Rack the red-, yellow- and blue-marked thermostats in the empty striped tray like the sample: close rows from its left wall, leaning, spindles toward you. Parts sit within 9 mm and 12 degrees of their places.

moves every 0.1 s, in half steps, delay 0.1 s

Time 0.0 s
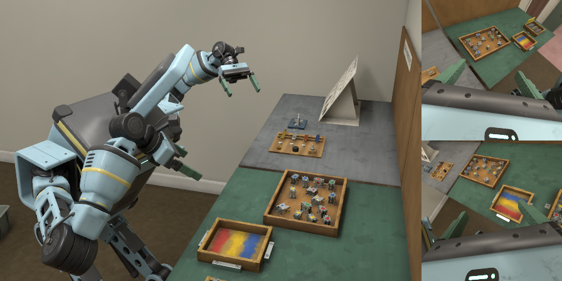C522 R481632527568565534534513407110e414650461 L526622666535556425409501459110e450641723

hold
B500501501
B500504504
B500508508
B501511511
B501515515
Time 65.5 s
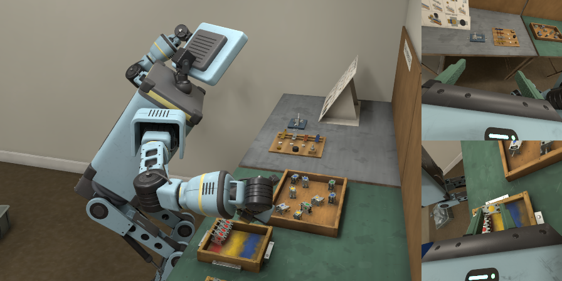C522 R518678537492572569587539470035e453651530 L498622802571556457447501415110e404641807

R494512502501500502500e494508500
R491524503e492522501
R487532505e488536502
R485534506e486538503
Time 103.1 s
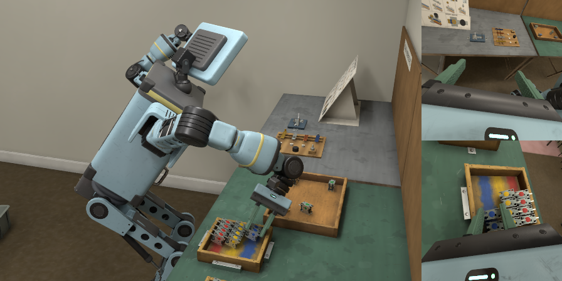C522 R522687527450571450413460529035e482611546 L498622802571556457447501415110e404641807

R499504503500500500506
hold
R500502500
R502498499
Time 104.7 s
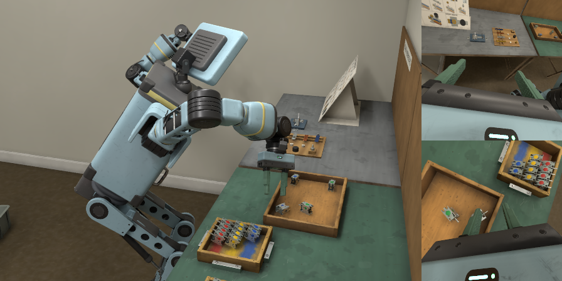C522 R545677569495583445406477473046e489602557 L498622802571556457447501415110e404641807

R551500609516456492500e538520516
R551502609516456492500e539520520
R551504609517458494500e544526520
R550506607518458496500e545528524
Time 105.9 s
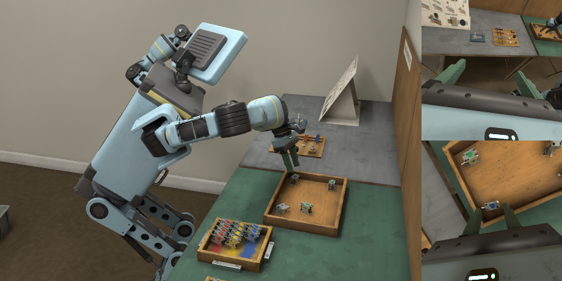C522 R568682620531593480445500416046e510614567 L498622802571556457447501415110e404641807

hold
R504520499
R506540498
R506544498e510522498
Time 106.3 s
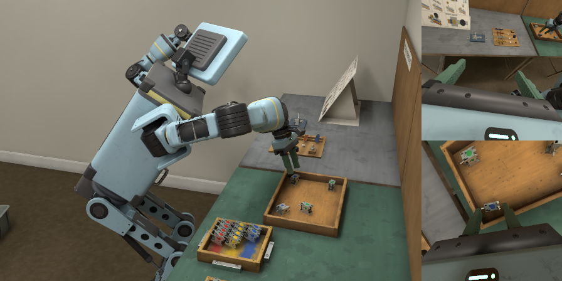C522 R569686619531593479445500417046e511616568 L498622802571556457447501415110e404641807

R505536496e511532494
R503522497e507530491
R501510497499500498483e504522492
hold
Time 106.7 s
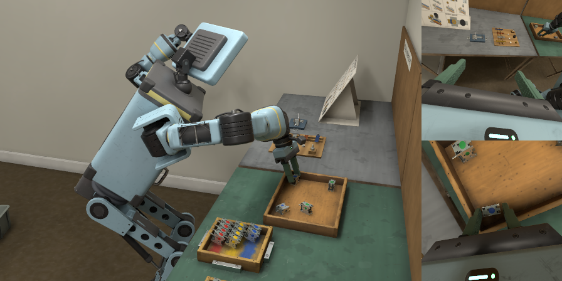C522 R569691619531593479445500417046e512620567 L498622802571556457447501415110e404641807

hold
hold
R500496500
R500476500
R499456498500498500490
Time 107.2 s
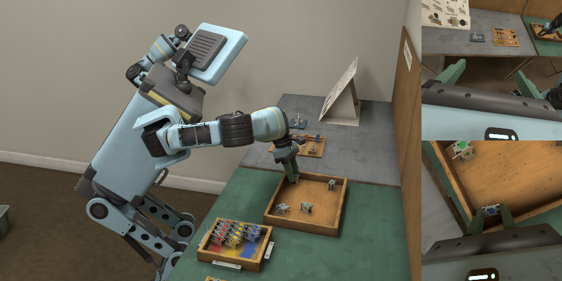C522 R569691619532593479445500416035e512622566 L498622802571556457447501415110e404641807

R491456482502490499500
R482464462504480499500
R471470434508464497500
R463476411511452496500e394538392
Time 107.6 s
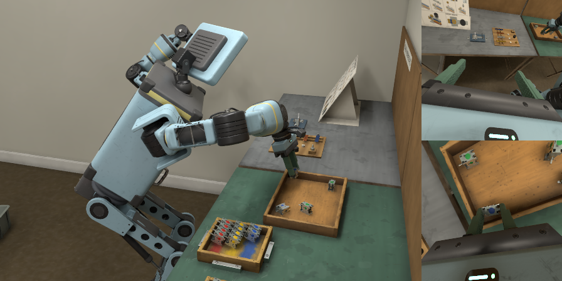C522 R567682615534593483452502412035e506618560 L498622802571556457447501415110e404641807

R457480401511448496500e377558392
R456484399512446498500
R457488401513444500500
R456490397511444500500
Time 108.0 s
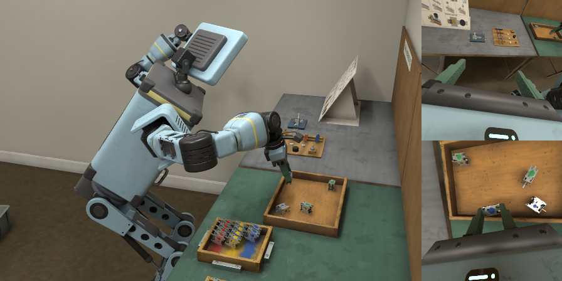C522 R557677591538592509494512401035e474632535 L498622802571556457447501415110e404641807

R455490395511444500500
R454494398511444502500
R454496398510442505500
R454496398510442505500
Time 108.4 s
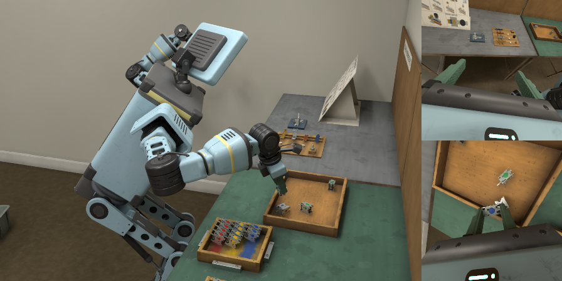C522 R547675568528591532534522409035e458642530 L498622802571556457447501415110e404641807

R453498396509442507500
R452500394507442508500
R452500394508440510500
R453504400506442511500
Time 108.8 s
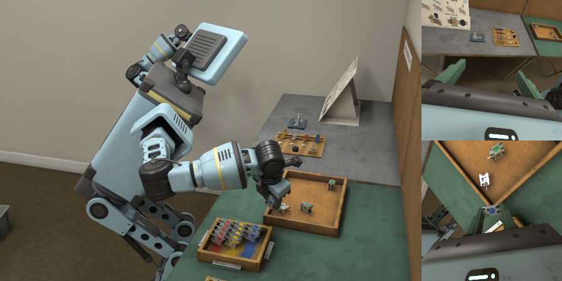C522 R538675548509588546565530430035e458643530 L498622802571556457447501415110e404641807

R466504430503458508500
R480504458500474506500e527496505
R486504469498480505500
R485506469500482504500
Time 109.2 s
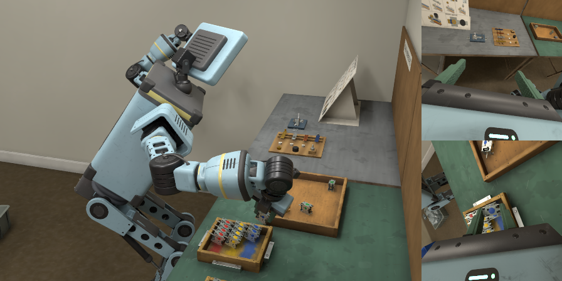C522 R530675532489586550581537455035e464640532 L498622802571556457447501415110e404641807

R485506471501484504500e517484506
R486508473501484504500e518472508
R487506477499486503500e515478505
R489506483499490503500e508484505
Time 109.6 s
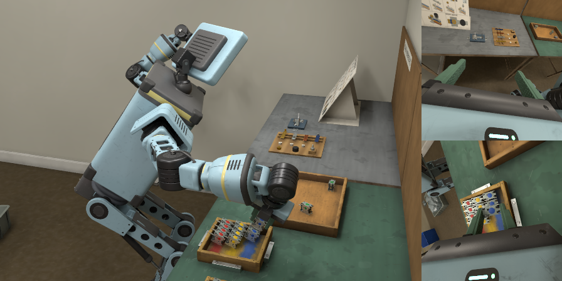C522 R527677525480585549585540466035e469636533 L498622802571556457447501415110e404641807

R492508490e503488503
R497506497
hold
R500500500
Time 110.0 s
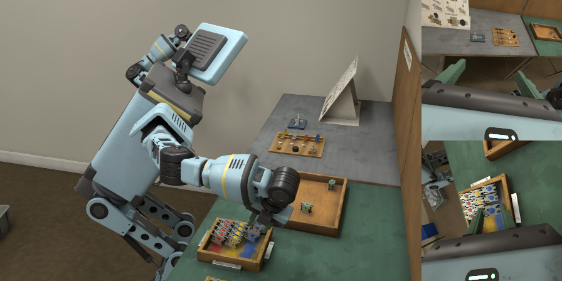C522 R525678523477585547586540470035e469634533 L498622802571556457447501415110e404641807

hold
hold
R494512502502500499500
R491526505504500499500
R488534507
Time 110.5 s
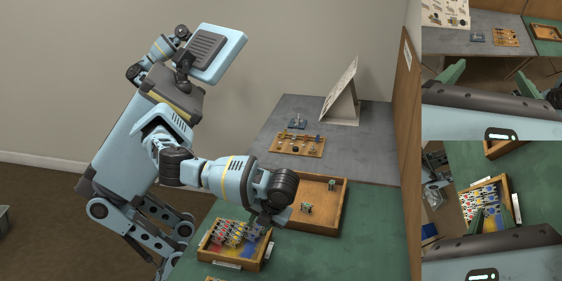C522 R524681523477584549587540470035e468636533 L498622802571556457447501415110e404641807

R486536507
R488532507
R490526508
R494518507
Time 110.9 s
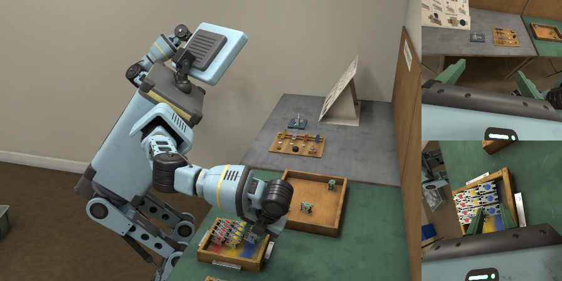C522 R521687525477584549587541471035e465639532 L498622802571556457447501415110e404641807

R497510503500500500510
R498504501500500500506
R500498500
R508482499
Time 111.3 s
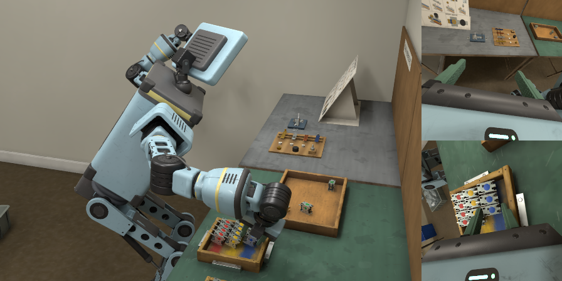C522 R520689525477584549587540471041e463640531 L498622802571556457447501415110e404641807

R517466500500502500500
R526462514499508496500
R536464534497516491500
R546470562493526486500
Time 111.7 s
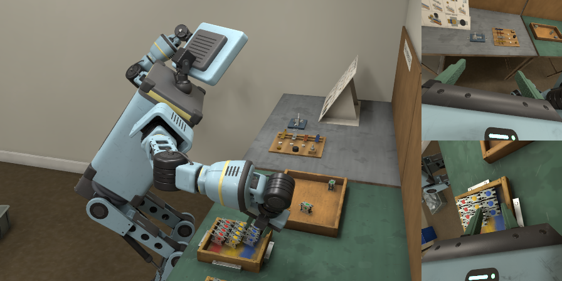C522 R525683528481585549586538466041e465637532 L498622802571556457447501415110e404641807

R557476586489534481500
R561482597486536480500
R561488601486538480500
R558498600484540480500
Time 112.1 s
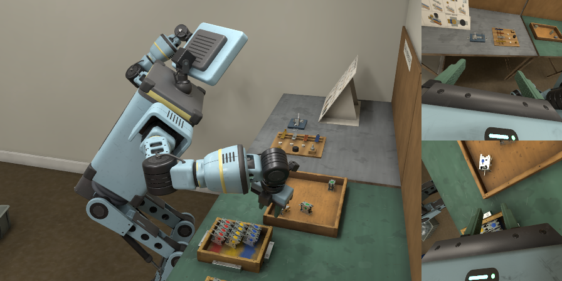C522 R538678546505591542579522443041e459639531 L498622802571556457447501415110e404641807

R557504598484540480500
R552510590485534482500
R542514574487528488500e525482506
R526518548491518493500
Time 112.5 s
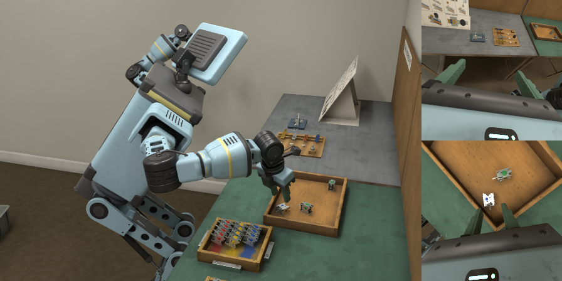C522 R549679566527593526562504422041e460638531 L498622802571556457447501415110e404641807

R515516524496508495500
R508510510499504498500
R503508503
hold
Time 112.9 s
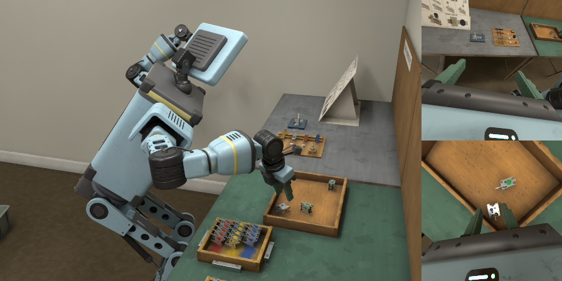C522 R552682572531593521557500418041e463636532 L498622802571556457447501415110e404641807

hold
hold
R500522500
R500540500498502501500
R500540500
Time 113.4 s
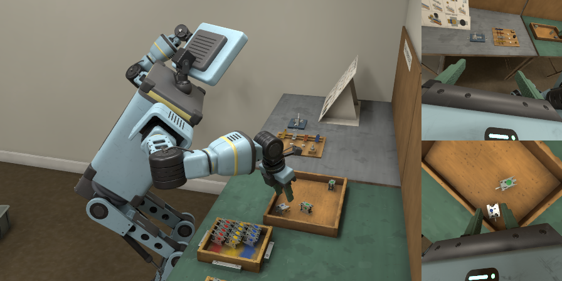C522 R552684572531593522557500418041e463636532 L498622802571556457447501415110e404641807

R503530501
R503526503
R503524501
R503518501
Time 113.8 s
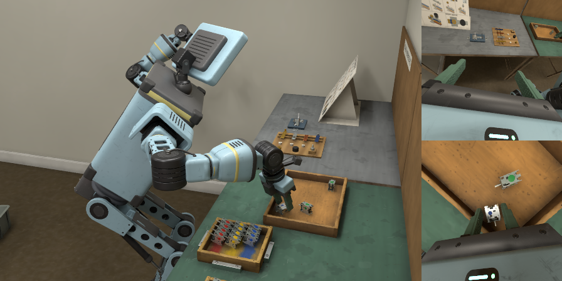C522 R553692572530593521556500417041e464637532 L498622802571556457447501415110e404641807

R500510500500500500482
R500504500
hold
hold
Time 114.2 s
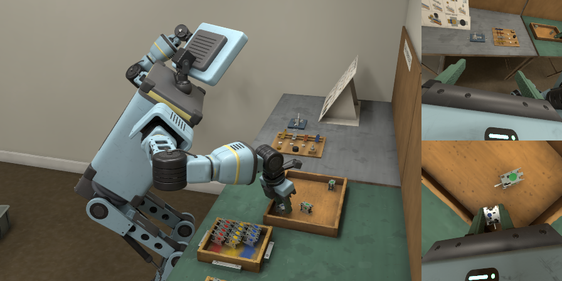C522 R553694572531593521556500417030e465637532 L498622802571556457447501415110e404641807

R500496500
R500476500
R501454497499502498490
R500452483500512500500
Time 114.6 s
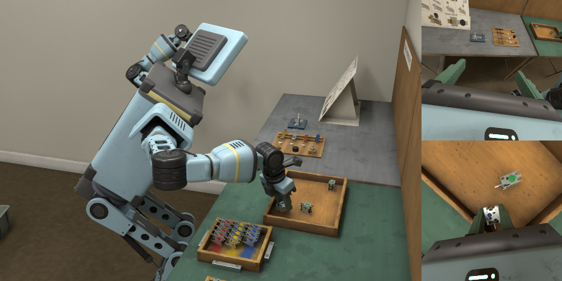C522 R553689572531593520556499417029e464636532 L498622802571556457447501415110e404641807

R496458467500526500500
R483466453500540500500
R461476451500550500500
R430488460500554500500
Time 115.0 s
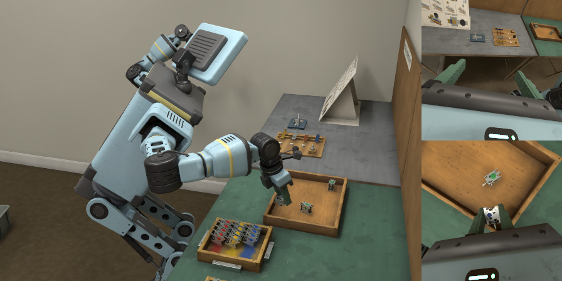C522 R549682563536593511530500405029e457641530 L498622802571556457447501415110e404641807

R407496472500554500500
R402504487500546500500e436588505
R411510496498536501500e444570510
R437514502499522503500
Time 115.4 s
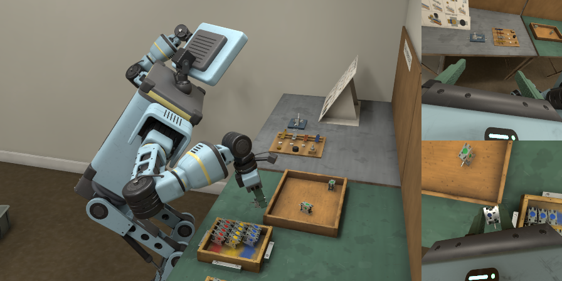C522 R531681559538592499499499400029e446657530 L498622802571556457447501415110e404641807

R467512504501510502500
R485510501501504502500
R494506500
hold
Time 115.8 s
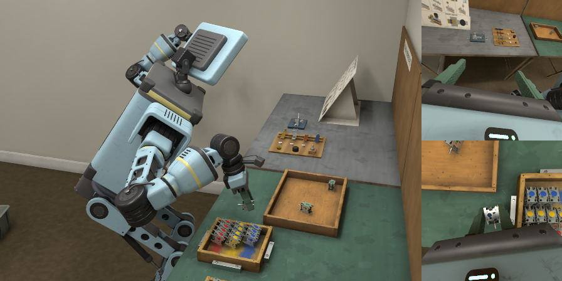C522 R524684559537593496490499400029e440664532 L498622802571556457447501415110e404641807

R500500500500500500500
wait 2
R501512502
R501524504
R501534502
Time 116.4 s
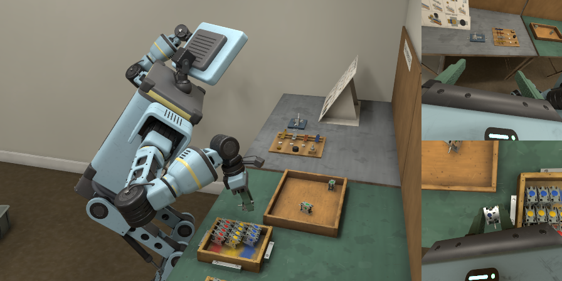C522 R524685559537593496490499400029e439665532 L498622802571556457447501415110e404641807

R500538500
R500536500
R500530500
R500520500
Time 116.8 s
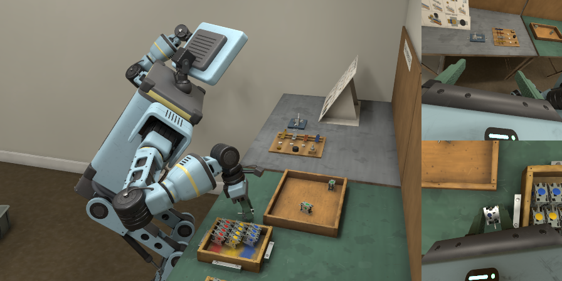C522 R524693560537593496490499400029e437667533 L498622802571556457447501415110e404641807

R500510500500500500510
R500504500500500500506
R500498500
R498482501
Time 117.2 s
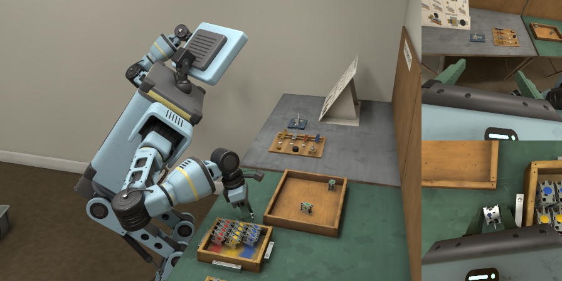C522 R524696560537593496490499400035e436668533 L498622802571556457447501415110e404641807

R500466500500506500500
R511468494499522498500
R522476490496540500500
R527482488491558499500
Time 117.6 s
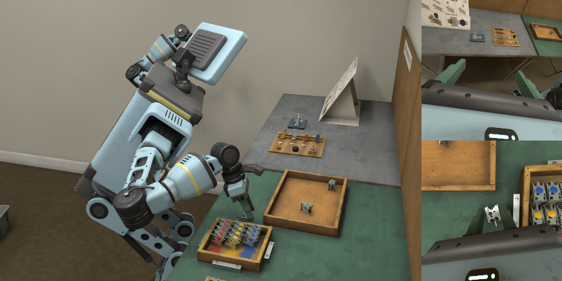C522 R525690559538592493483499401035e438666532 L498622802571556457447501415110e404641807

R528484490488572496511
R521486494485576493500
R513488500481578490500
R503492508478576487500e589408516
